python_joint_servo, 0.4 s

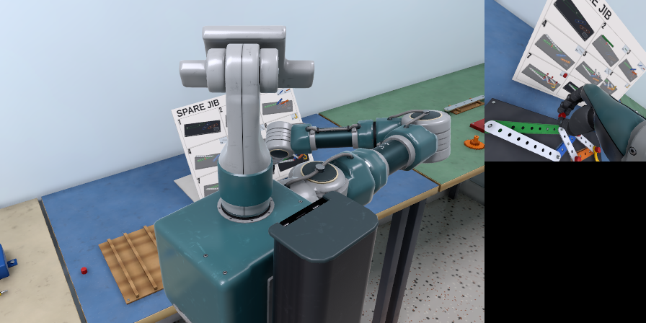R joints 93 94 -106 128 46 -62 68, 430 -370 888, 0 -1 -100, 93 -36 1, 6, tips 15 36 124, 24 55 126, 6 59 126, -10 41 60, -22 40 54. Torso joints 648. Base. Camera -350 329 1615, 66 -54 -53, -64 -76 -2
arm.servo_j([1.631, 1.635, -1.858, 2.238, 0.809, -1.090, 1.191])
arm.gripper.move(0.006)
arm.move_thumb(0.015, 0.036, 0.124)
arm.move_index(0.024, 0.055, 0.126)
arm.move_middle(0.006, 0.059, 0.126)
arm.move_ring(-0.010, 0.041, 0.060)
arm.move_little(-0.022, 0.040, 0.054)
torso.move(0.648)
base.move(0.000, 0.000, 0.000)

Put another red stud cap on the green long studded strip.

arm.servo_j([1.644, 1.731, -1.970, 2.196, 0.754, -0.956, 1.131])
arm.gripper.move(0.000)
arm.move_thumb(0.016, 0.042, 0.123)
arm.move_index(0.024, 0.054, 0.125)
arm.move_middle(0.006, 0.056, 0.124)
arm.move_ring(-0.011, 0.042, 0.059)
arm.move_little(-0.021, 0.040, 0.054)
torso.move(0.647)
